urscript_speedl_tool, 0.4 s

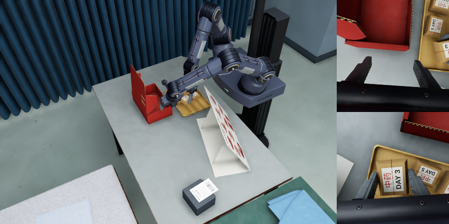R 35 1264 1331, -16 97 -16, -70 1 71, 56. L -69 1212 1225, -20 91 37, 89 1 45, 80. Base. Camera 2132, -4 72 69, 100 6 0

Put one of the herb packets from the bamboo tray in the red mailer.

speedl(in_tool([0.151, 0.179, -0.033, -0.15, 0.01, 0.65]), a=5) # right
rq_move(163) # right
speedl(in_tool([0.000, -0.002, 0.001, 0.00, 0.00, 0.00]), a=5) # left
rq_move(70) # left
set_base([0.000, 0.000, 0.000])
